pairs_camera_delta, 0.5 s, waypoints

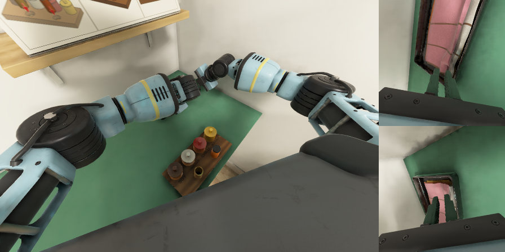R 31 -218 675, -51 9 86, 57 79 25, 13. L -110 -96 585, -50 10 86, 58 78 24, 13. Base. Head -19 54. Camera 483, 0 -58 -81

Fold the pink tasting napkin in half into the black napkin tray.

R: position x=-4 y=-16 z=-16 rotation rx=-0.1 ry=+0.0 rz=-0.1 | L: position x=-3 y=-16 z=-17 rotation rx=-0.1 ry=+0.2 rz=-0.2 | base forward=+0 left=+0 turn_left=+0.0
